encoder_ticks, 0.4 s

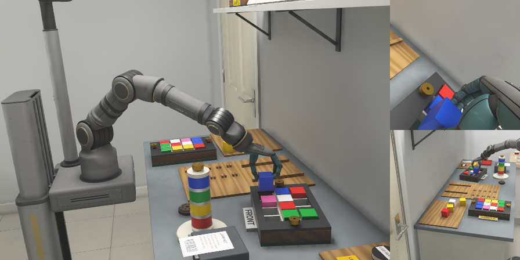R joints 47 42 11 72 27 30 -49, 566 -334 1020, 12 -2 -99, 97 -20 12, 36, tips 13 12 104, 18 60 105, 4 61 105. Torso joints 594. Base. Camera 211 -1386 1493, 14 95 -28, 98 -16 -7
2586,2524,2173,2873,2356,2388,1486,36,13,12,104,18,60,105,4,61,105,594,0,0,2048

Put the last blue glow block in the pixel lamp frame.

2589,2535,2179,2870,2358,2384,1476,21,14,27,102,17,51,103,3,56,104,594,0,0,2048
